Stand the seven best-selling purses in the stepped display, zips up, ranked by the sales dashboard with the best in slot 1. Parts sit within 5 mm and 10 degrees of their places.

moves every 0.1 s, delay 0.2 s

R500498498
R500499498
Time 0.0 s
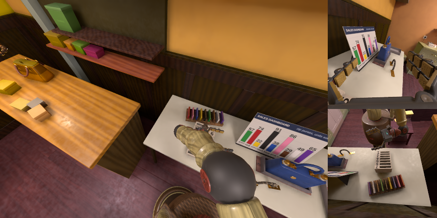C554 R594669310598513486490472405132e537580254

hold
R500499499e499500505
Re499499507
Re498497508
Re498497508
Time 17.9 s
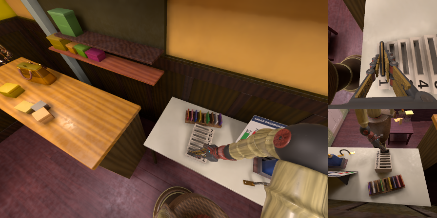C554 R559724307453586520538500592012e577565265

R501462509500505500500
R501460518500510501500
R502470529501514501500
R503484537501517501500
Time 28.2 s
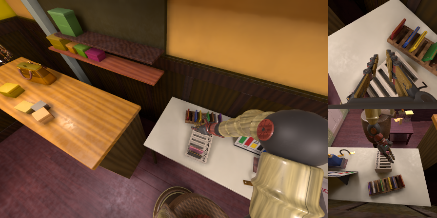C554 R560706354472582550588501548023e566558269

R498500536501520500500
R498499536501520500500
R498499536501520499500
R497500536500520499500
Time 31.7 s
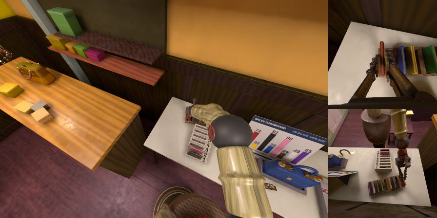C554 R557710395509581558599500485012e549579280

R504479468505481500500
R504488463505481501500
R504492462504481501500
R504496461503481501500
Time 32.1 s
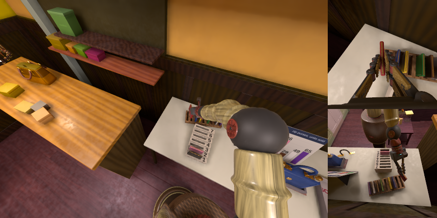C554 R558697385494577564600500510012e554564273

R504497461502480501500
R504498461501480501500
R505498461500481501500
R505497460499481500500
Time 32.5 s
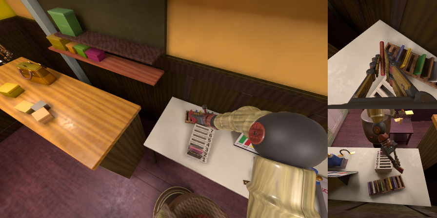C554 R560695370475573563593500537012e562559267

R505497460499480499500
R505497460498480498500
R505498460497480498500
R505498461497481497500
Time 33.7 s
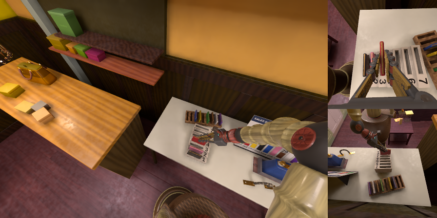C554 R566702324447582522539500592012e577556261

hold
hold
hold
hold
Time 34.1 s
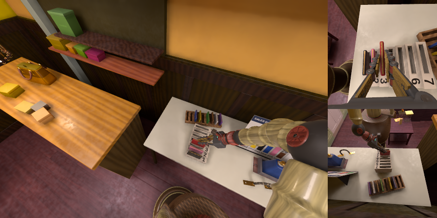C554 R566706323447582522538500592012e578558262

hold
R500497499
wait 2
Re506500509
hold
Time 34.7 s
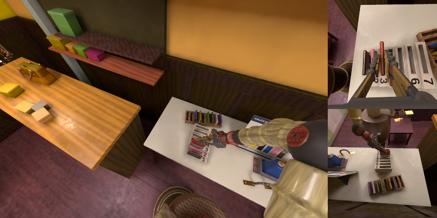C554 R566706323447582522538500592012e578558262

R500502499
R500508498
R500512498500499500500
R500513498
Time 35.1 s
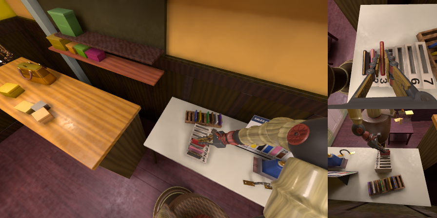C554 R567706323447582522538500592012e579558263

R500513498
R500512498
R500511498
R500509498
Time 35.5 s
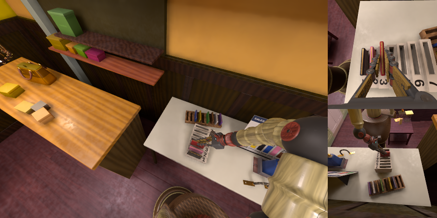C554 R566713323447582521537500593012e581562267

R500506498
hold
hold
hold
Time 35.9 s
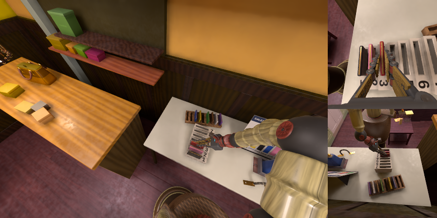C554 R566718323447582521537500593012e582566269

R500499499500500500511
hold
hold
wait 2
R500498499
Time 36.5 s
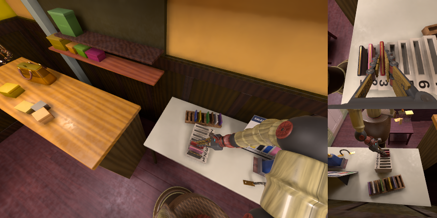C554 R567718323447582521537500593013e582566270

hold
hold
R500491498
R500479499
R505470504500503500500
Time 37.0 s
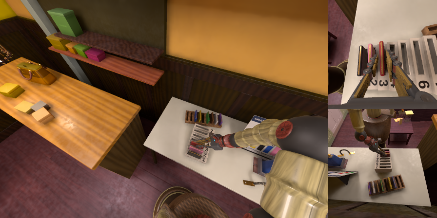C554 R567718323447582521537500593023e582566270

R514468513500508500500
R523475522500512500500
R528487526499516500500
R529496527499518500500
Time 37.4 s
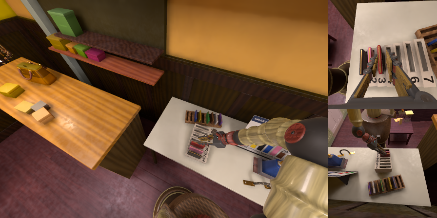C554 R570707326449582524543500590023e580559264

R529499527500519500500
R528499527500520500500
R528499526500520499500
R528499526500520499500
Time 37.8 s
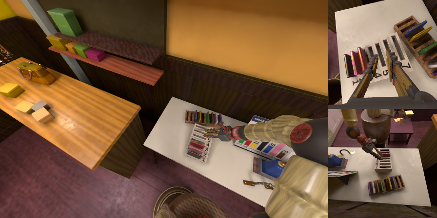C554 R581704338456582535564501577023e582559264

R528499527500520499500
R528499527500519499500
R528500527500519499500
R528500526500520499500
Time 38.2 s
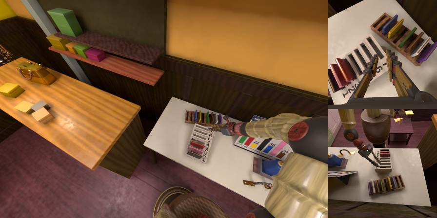C554 R594705351469583546584502554023e584561267

R528499526500520499500
R529499526499520499500
R529500526499520499500
R528501527500520499500
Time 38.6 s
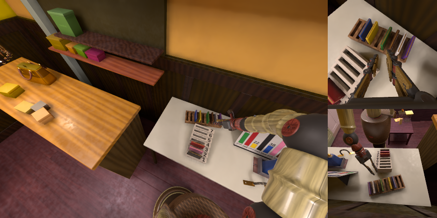C554 R606705363483584552596501528023e585564270

R528502526500519499500
R527505525500518499500
R525509523500515498500
R519512517500510499500
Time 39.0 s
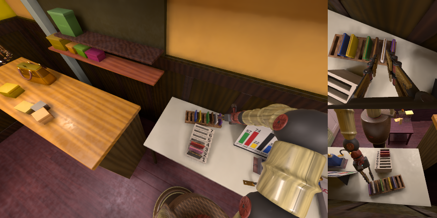C554 R619706375499585553600501499023e586569277

R510511508
R503507501
R500501498501500499500
hold
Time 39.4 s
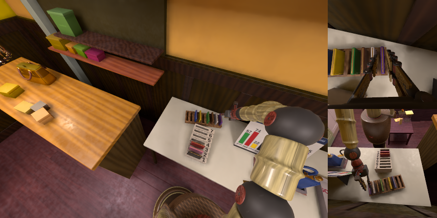C554 R627712383508585552599501484023e588575283

hold
hold
hold
hold
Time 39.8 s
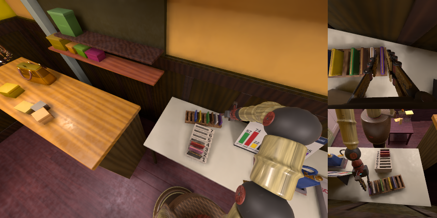C554 R627712383509585553599500484023e588576283

R499499497
hold
R500499497
hold
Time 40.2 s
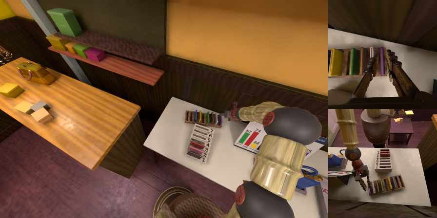C554 R627712383509585552599500484023e588576283

hold
R498506497500501500500
R498513497
R498519497
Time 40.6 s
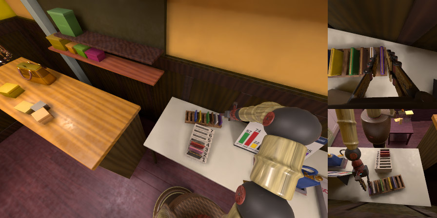C554 R627713383509585552599500484023e588576283

R499520498500500500486
R499517497
R500509497
R500502497
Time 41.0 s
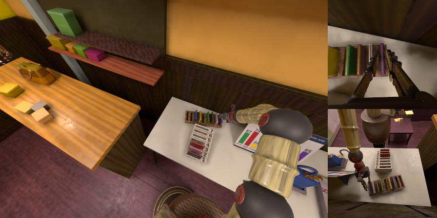C554 R627721383509585552599500483023e588582286

R499499497
hold
hold
R500499498501500500496
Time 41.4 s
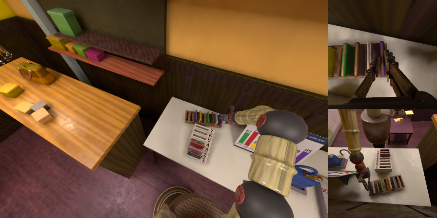C554 R627723383509585552599500483012e589584286

hold
hold
hold
R499490498
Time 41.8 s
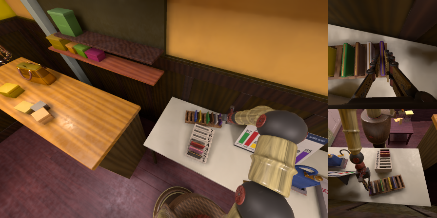C554 R627723383509585552599500483012e589584286

R499480498
R500463498500499500500
R498453495500497500500
R494453491500491500500
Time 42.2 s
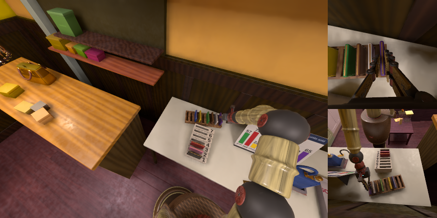C554 R626720383509585552599500483012e588581285

R488460487500485500500
R481471482500482500500
R476479477500481501500
R473487474500480501500
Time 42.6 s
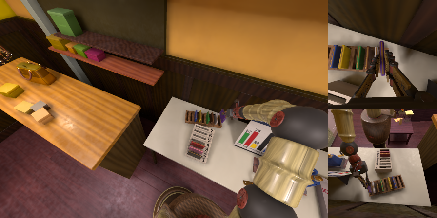C554 R624701380503585553600500495012e586568278

R472491473500480500500
R471495473500481500500
R470497473500481501500
R470497472500480501500
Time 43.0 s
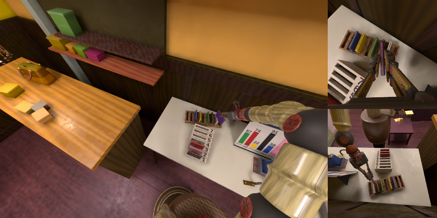C554 R613695370488585552597499524012e584561271

R471497472500480500500
R471497472500481500500
R471497472500481501500
R471497472499480501500
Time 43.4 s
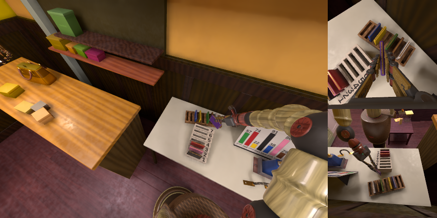C554 R600695359474585546586499550012e582557266

R471497472500480500500
R470498471500480500500
R471498472500481501500
R471499472499481501500
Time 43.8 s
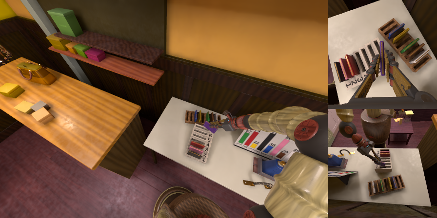C554 R588694348462585537569499573012e580555263

R472503473500481500500
R475511476500485500500
R481518481500491501500
R489518488500496501500
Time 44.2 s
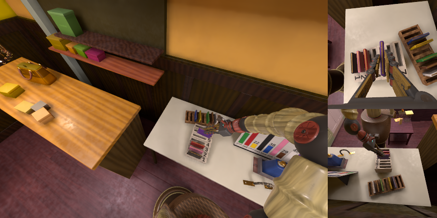C554 R575695336453585524546499589012e577553262

R496512494
R500505497
Re503499508
Re502498507
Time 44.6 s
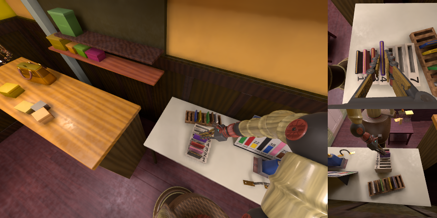C554 R570703331451585520538500592012e578556265

hold
hold
hold
hold
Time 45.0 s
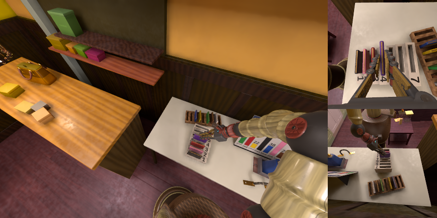C554 R570703331451585520538500592012e578556266

R500497499
hold
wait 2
R499504499
R499511499
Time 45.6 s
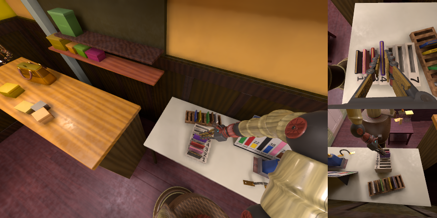C554 R570703331451585520538500592012e578556266

R499514498
R500513498
R501512498500500499500
R500512498
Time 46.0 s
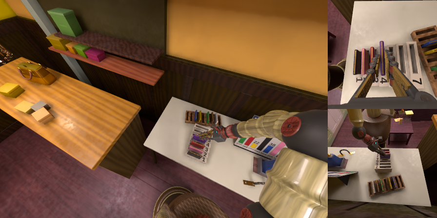C554 R570707331451585520538500593012e579559269

R500510498
R500508498
hold
R500499499
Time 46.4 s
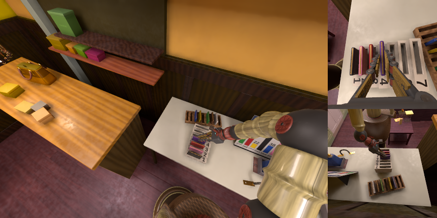C554 R570713331451585520538500593012e580562272

Re504502507
hold
hold
R500498498500500500511
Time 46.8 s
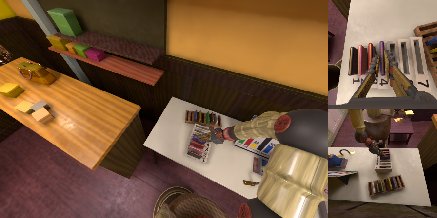C554 R570714331451585520538500593012e581563273

R500496498
R500486498
R501474500501501500500
R505469508501505500500
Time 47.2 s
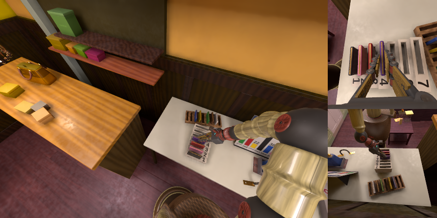C554 R570714331451585520538500593012e581563273

R509472516500509500500
R513482522499514501500
R514492525500517501500
R515497526500519500500
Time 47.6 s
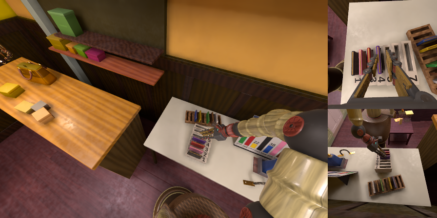C554 R572703335453585524545499589023e578556268

R515498525500519500500
R514499524501519500500
R515500524501519500500
R515500525501519499500
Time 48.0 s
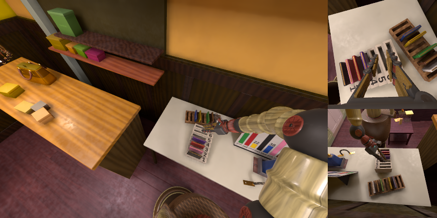C554 R578701346461585535567501574023e578557268

R515500525500519499500
R514500525500519500500
R515500525501519500500
R515501524501519499500
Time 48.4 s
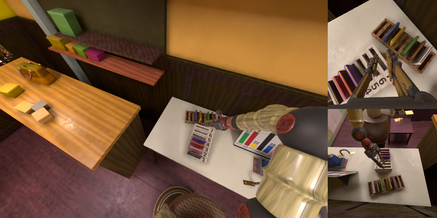C554 R584702358472585544585500552023e577559271

R515500524501519499500
R514501524500520500500
R514503524500520500500
R514504524501519499500
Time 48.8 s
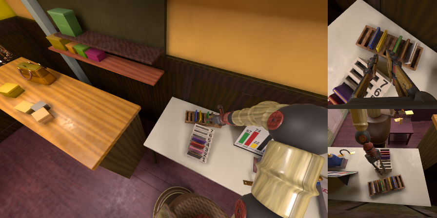C554 R591703370486585551597500526023e576561275

R514506523501518499500
R513510522501517499500
R511514518500514500500
R507514511500509500500
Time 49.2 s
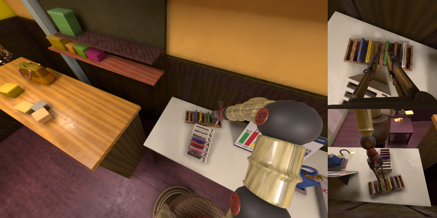C554 R597706381501585553600500498023e574566281

R504511504
R501505499
hold
hold
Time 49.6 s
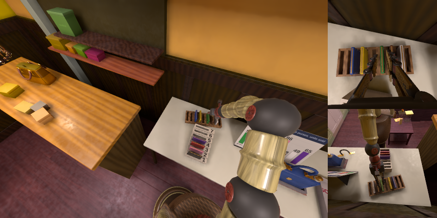C554 R601712387508585552599500483023e574572287

hold
hold
hold
R500500496
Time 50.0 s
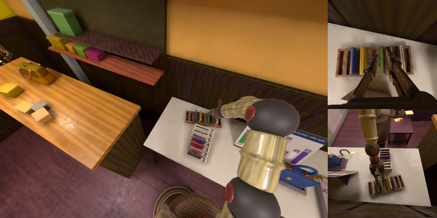C554 R601712387509585552599500483023e574572287

R499500495
hold
hold
hold
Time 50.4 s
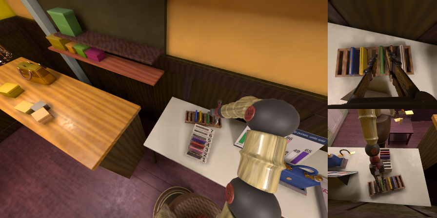C554 R601712387509585552599500483023e574572287

hold
R499506498
R498514499
R498520498
